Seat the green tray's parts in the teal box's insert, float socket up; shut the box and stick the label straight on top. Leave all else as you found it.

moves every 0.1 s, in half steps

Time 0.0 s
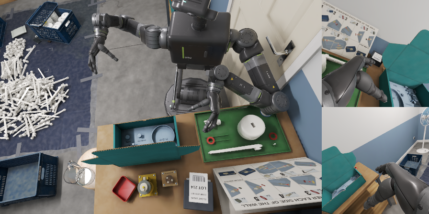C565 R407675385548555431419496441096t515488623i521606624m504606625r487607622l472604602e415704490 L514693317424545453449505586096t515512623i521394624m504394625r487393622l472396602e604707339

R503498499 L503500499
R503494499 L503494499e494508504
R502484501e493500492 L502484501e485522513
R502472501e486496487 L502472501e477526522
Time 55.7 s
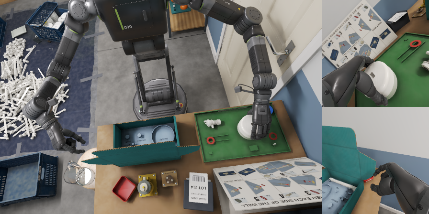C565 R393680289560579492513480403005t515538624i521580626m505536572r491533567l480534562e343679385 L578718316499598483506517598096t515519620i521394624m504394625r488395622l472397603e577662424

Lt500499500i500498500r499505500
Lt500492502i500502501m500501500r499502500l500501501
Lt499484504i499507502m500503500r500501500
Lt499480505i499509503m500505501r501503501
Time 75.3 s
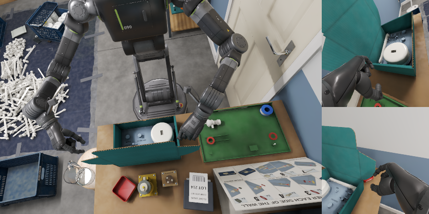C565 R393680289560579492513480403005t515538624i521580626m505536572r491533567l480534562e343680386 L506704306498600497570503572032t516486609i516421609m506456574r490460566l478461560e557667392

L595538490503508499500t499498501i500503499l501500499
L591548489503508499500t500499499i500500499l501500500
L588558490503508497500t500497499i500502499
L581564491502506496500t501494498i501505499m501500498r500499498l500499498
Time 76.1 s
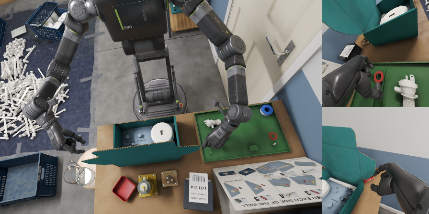C565 R393680289560579492513480403005t515538624i521580626m505536572r491533567l480534562e343679386 L532727302499600500575500566030t516484607i516422607m506456574r490460566l478461560e556670392

hold
hold
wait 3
L499498502
L497498501
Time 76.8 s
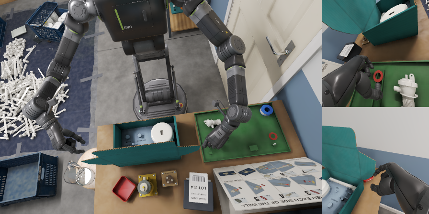C565 R393680289560579492513480403005t515538624i521580626m505536572r491533567l480534562e343679386 L532727302500600500575500567030t516484607i516422607m506456575r490460566l478461560e555670392

hold
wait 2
Lt500499500i500501500
L498504504t500496499i501504499m500500498r500500498l501499499
L498508504501500498500t500499500i500501500m500500499r500500499l501500500
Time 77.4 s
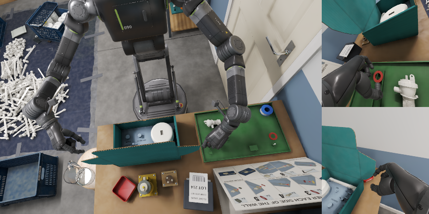C565 R393680289560579492513480403005t515538624i521580626m505536572r491533567l480534562e343679386 L531728302500600500575500567028t516483607i516423607m506456574r490460566l478461559e555671392

L498512504m501500500
L499508502t500501500m500500501r500500501
L500508504
L501508503
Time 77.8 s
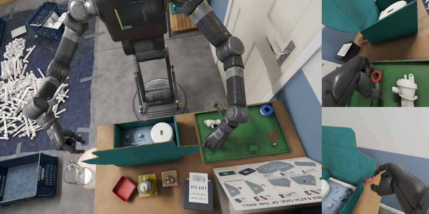C565 R393680289560579492513480403005t515538624i521580626m505536572r491533567l480534562e343679386 L531730302500600500575499567027t516482606i516423607m506456574r490460566l479461560e554671392

L501508503
L499506502
L499498502
hold
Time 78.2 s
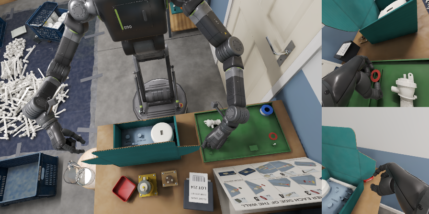C565 R393680289560579492513480403005t515538624i521580626m505536572r491533567l480534562e343679386 L531731302501600500575499567027t516482606i516423607m506456574r490460566l479461560e554672392

hold
hold
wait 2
Lt500499500i500502500
Lt501495500i501505500
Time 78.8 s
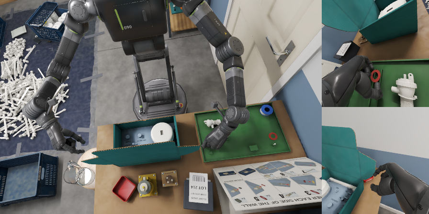C565 R393680289560579492513480403005t515538624i521580626m505536572r491533567l480534562e343679386 L531731302501600500575499567027t516482606i516424607m506456574r490460566l479461560e554672392

hold
L499498502i501505500
Lt500498500i500505500
Li500505500
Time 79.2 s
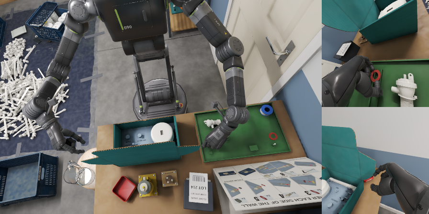C565 R393680289560579492513480403005t515538624i521580626m505536572r491533567l480534562e343679386 L531731302500600500575499567020t517478606i517430608m506456574r490460566l479461560e554672392

Lt499502500i500501500
Lt500499499i501502499m500500498r500499498l500499498
Li500502499m500500497r500500497l501500497
Li500503499
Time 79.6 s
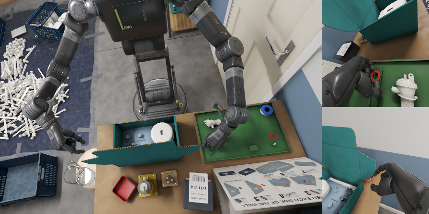C565 R393680289560579492513480403005t515538624i521580626m505536572r491533567l480534562e343679386 L531731302500600500575499567020t517478606i517430607m506456572r490460564l479461557e554672392

Lm500500497r500500497l500500498
Lm500500497l500499498
Lr500499498
Lr500499498
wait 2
